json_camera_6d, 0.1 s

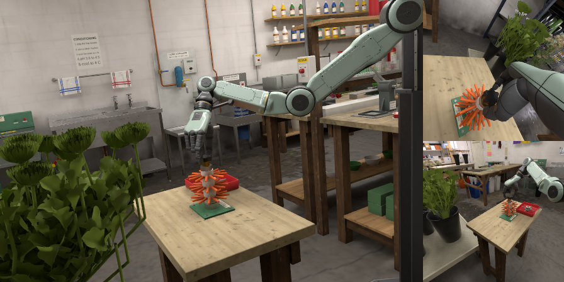R -24 53 1230, 12 97 21, -41 24 -88, 34, tips 20 19 149, 20 93 150, 8 52 89, -13 48 79. Camera 508, -12 -97 -21
{"arm": {"position": [-0.024, 0.053, 1.230], "rotation": [0.904, -0.019, -0.427, -0.411, 0.239, -0.880], "gripper": 0.034, "thumb": [0.020, 0.019, 0.149], "index": [0.020, 0.093, 0.150], "middle": [0.008, 0.052, 0.089], "ring": [-0.013, 0.048, 0.079]}}

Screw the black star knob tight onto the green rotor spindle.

{"arm": {"position": [-0.024, 0.053, 1.230], "rotation": [0.897, -0.015, -0.442, -0.426, 0.239, -0.872], "gripper": 0.034, "thumb": [0.020, 0.019, 0.149], "index": [0.020, 0.092, 0.150], "middle": [0.008, 0.053, 0.089], "ring": [-0.013, 0.049, 0.079]}}
